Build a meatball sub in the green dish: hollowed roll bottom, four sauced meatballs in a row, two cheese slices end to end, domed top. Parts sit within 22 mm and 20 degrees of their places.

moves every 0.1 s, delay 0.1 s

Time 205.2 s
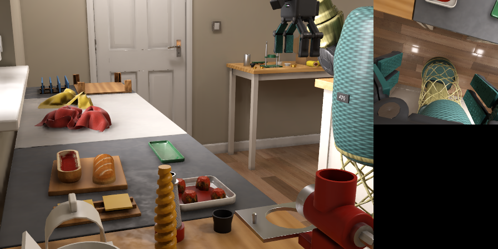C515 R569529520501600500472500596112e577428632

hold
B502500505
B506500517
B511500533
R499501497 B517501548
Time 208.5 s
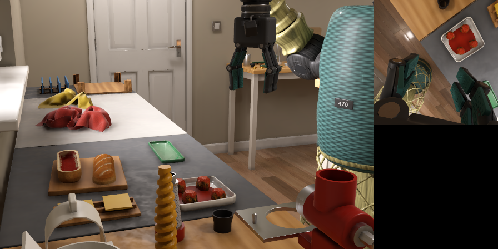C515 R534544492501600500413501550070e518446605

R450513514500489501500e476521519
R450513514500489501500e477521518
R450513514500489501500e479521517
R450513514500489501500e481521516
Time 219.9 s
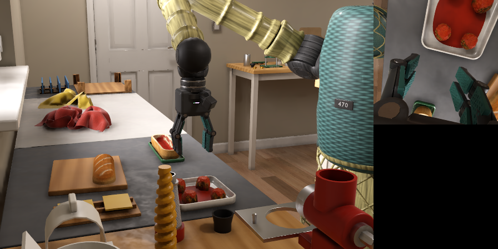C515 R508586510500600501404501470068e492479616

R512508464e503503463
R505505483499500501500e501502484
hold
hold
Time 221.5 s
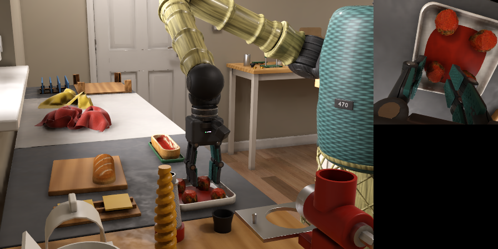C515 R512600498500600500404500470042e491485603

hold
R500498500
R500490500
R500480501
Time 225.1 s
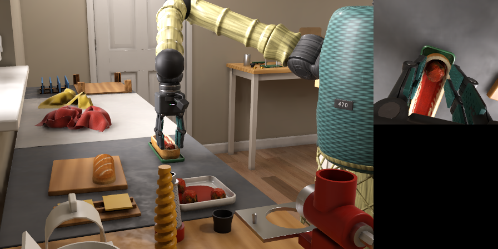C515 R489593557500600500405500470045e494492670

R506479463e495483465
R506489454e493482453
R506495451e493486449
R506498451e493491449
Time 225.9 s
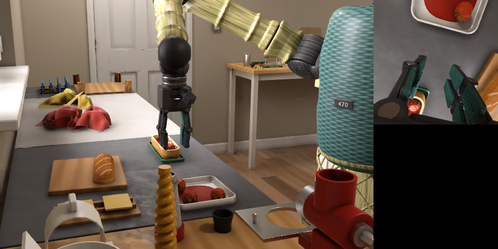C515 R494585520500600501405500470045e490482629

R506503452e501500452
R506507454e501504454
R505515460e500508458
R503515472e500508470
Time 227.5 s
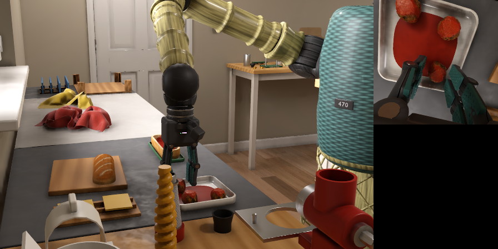C515 R498600494500600500404500470045e490489602

R500500500500500500481
hold
hold
hold
hold
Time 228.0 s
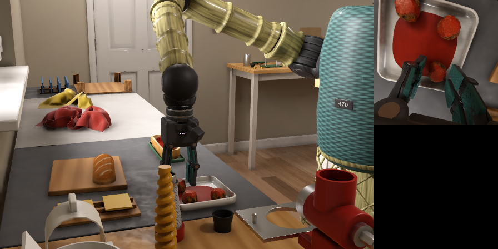C515 R498600495500600500404500470045e490489602

hold
hold
hold
R501498499
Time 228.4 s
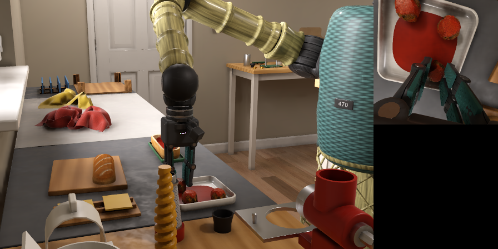C515 R498600495500600500404500470026e490489602

R501490499
R500480501
R500472507
R499470512e503488519
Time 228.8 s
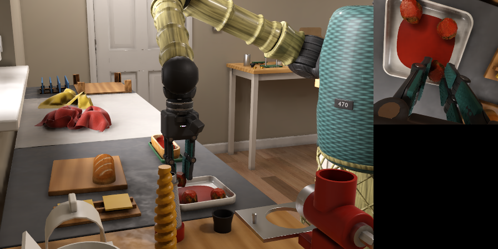C515 R498592496500600500404500470026e491484605

R499480509e501494514
hold
hold
hold
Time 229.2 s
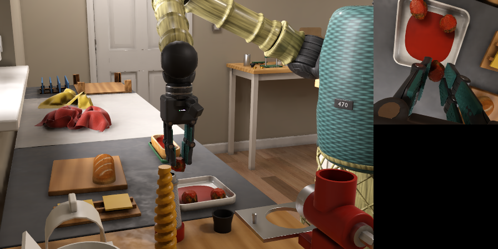C515 R497588498500600500405500470026e491483609

hold
hold
hold
R498497519
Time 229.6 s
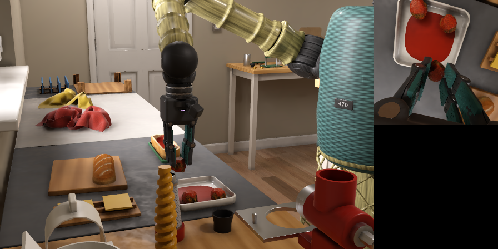C515 R497588498500600500404500470026e491483609

R495494540e498496541
R493494551e497499551
R492497551e499501551
R493499549e501503550
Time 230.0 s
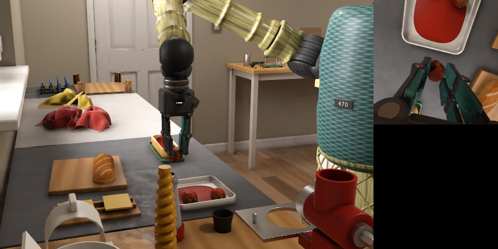C515 R494586517500600499404500470026e490482629

R494499549e502505551
R494499551e504507551
R493500551e506509552
R493501550e507512552
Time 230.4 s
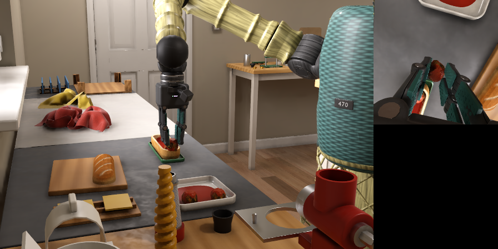C515 R491585539500600499405500470026e492485652

R493501550e509514552
R493502549e511516551
R493506548501501500500e511522548
R495514540e509521539
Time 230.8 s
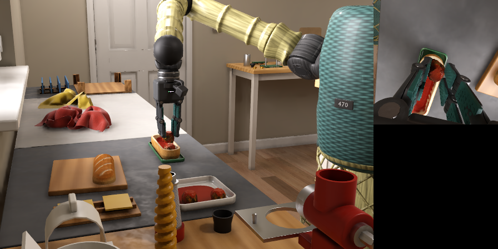C515 R488587561500600499404500471026e496493676

R496521529e505520526
R498521515
R499516504
R500508500
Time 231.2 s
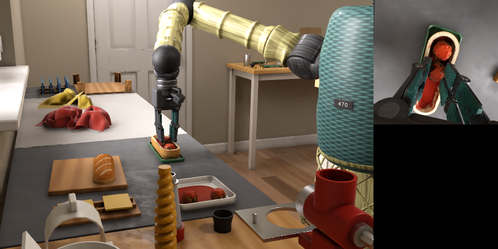C515 R486595569500600499404500471026e497499683

hold
hold
hold
hold
R501499499500500500519
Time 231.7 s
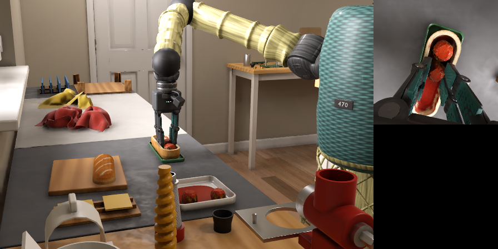C515 R486596569500600500404500471026e497499683

hold
hold
hold
R501494496
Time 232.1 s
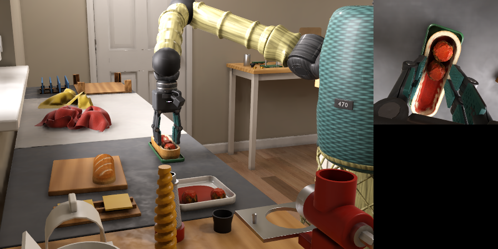C515 R486596569500600500404500471045e497499682

R502479487
R505471475
R508477461e492477463
R509487451e489479451
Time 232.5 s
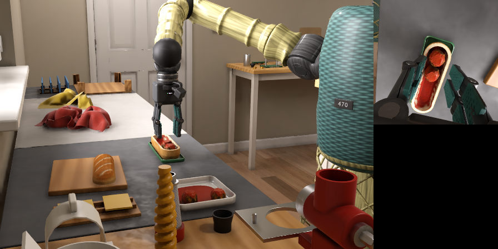C515 R488586558500600500404500471045e495491673

R509496448e489481445
R510499448e490485444
R510499448e492487445
R510499447e494490445
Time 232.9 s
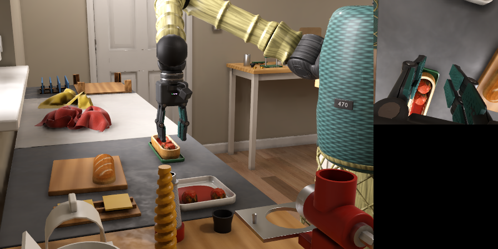C515 R493585536500600500404500471045e491484648

R509500448e496493446
R509500448e498495447
R510500448e500497448
R510500448e502498448
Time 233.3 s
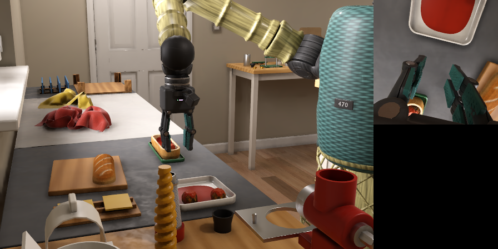C515 R497585513500600501404500471045e491481624

R509500448e503501449
R509501448e504503450
R509502448e506505450
R509506450e506508452
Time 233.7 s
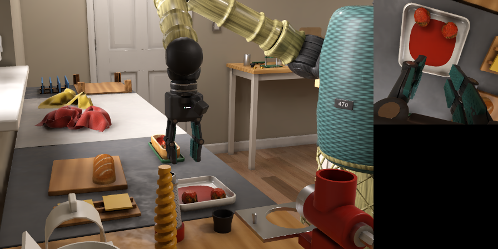C515 R501585490500600501404501471045e493482601

R508513455e506511456
R506516465e504512466
R502510483e502507482
R500503497e500501497
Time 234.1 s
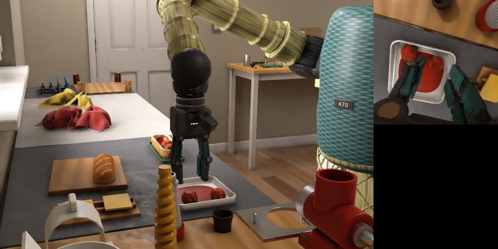C515 R504591475500600501404501471045e495486586

hold
hold
R499500499500499500500
R500500499
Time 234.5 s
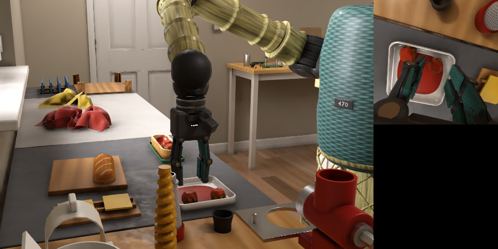C515 R504591476500600500404500470045e495486587

R500509501
R500521502
R500524501
R500518500e497510497
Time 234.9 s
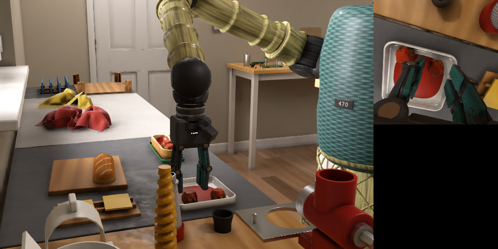C515 R504598476500600500405500470045e494489585

R501508500
hold
R500500500
hold
hold
